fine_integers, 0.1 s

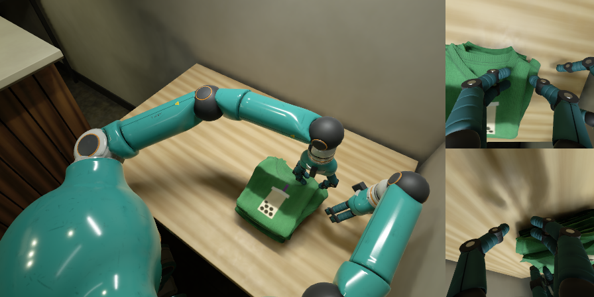R 660 -140 863, -11 33 -94, -99 -11 7, 35, tips 0 -26 146, 12 26 147, -12 26 146. L 619 -53 915, 18 3 -98, 54 -84 7, 30, tips 0 24 146, 12 -23 147, -12 -23 146. Base. Camera 227 -321 1578, 25 57 -78, 91 -42 -2
66011,-13951,86331,-21649,19703,4589,3512,0,-2635,14582,1151,2582,14663,-1152,2593,14645,61898,-5347,91518,29790,8796,2764,3013,0,2439,14558,1152,-2282,14688,-1152,-2286,14642,0,0,0

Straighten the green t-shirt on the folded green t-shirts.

65903,-13958,86132,-22298,18847,4588,3514,0,-2623,14584,1151,2634,14657,-1151,2639,14639,62123,-5526,91320,29964,8270,2920,3007,0,2435,14564,1151,-2270,14694,-1151,-2328,14726,-2,-1,0
